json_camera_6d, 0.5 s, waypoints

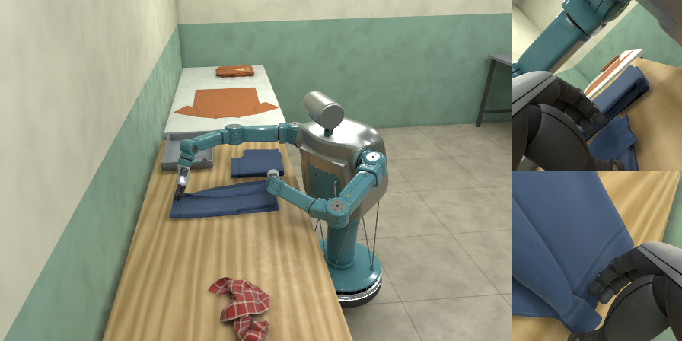R -356 106 1941, -36 74 57, -1 61 -79, 47, tips 15 16 124, 21 78 125, 4 78 125. L 80 67 1976, -5 48 88, 12 88 -47, 42, tips 15 -18 125, 21 -75 125, 4 -75 125. Base. Camera 1018, -2 -89 -46
{"right": {"position": [-0.356, 0.106, 1.941], "rotation": [0.934, 0.288, 0.214, -0.005, 0.608, -0.794], "gripper": 0.047, "thumb": [0.015, 0.016, 0.124], "index": [0.021, 0.078, 0.125], "middle": [0.004, 0.078, 0.125]}, "left": {"position": [0.080, 0.067, 1.976], "rotation": [0.991, -0.081, 0.103, 0.120, 0.876, -0.467], "gripper": 0.042, "thumb": [0.015, -0.018, 0.125], "index": [0.021, -0.075, 0.125], "middle": [0.004, -0.075, 0.125]}, "base": [0.000, 0.000, 0.000]}

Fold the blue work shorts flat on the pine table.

{"right": {"position": [-0.356, 0.106, 1.940], "rotation": [0.934, 0.288, 0.214, -0.005, 0.608, -0.794], "gripper": 0.047, "thumb": [0.015, 0.015, 0.124], "index": [0.021, 0.078, 0.125], "middle": [0.004, 0.078, 0.125]}, "left": {"position": [0.078, 0.056, 2.005], "rotation": [0.993, -0.076, 0.095, 0.111, 0.882, -0.459], "gripper": 0.042, "thumb": [0.015, -0.018, 0.125], "index": [0.021, -0.075, 0.125], "middle": [0.004, -0.075, 0.125]}, "base": [0.000, 0.000, 0.000]}
